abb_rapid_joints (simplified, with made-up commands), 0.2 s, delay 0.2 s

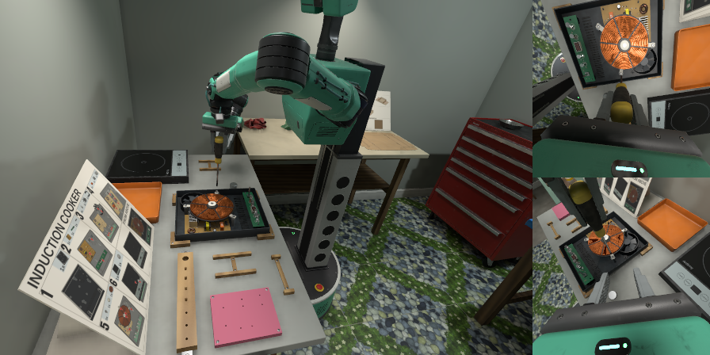R joints 68 38 -86 136 42 -60 42, 427 15 198, 34 61 -71, 87 -49 0, 45. L joints 116 37 -120 125 100 -67 152, 453 137 234, 1 -1 -100, 94 -33 1, 29. Torso joints 681. Base. Camera 561 1035 661, -27 -82 -50, -96 24 12
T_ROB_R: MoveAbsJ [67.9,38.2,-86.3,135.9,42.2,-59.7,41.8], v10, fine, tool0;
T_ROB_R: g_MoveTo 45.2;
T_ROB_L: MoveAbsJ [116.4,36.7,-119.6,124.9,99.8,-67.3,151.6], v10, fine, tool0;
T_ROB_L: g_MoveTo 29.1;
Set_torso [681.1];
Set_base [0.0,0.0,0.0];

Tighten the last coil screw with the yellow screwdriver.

T_ROB_L: MoveAbsJ [115.9,36.0,-119.8,124.5,99.4,-66.9,155.3], v20, fine, tool0;
T_ROB_L: g_MoveTo 0.5;
Set_base [0.1,-0.1,0.0];
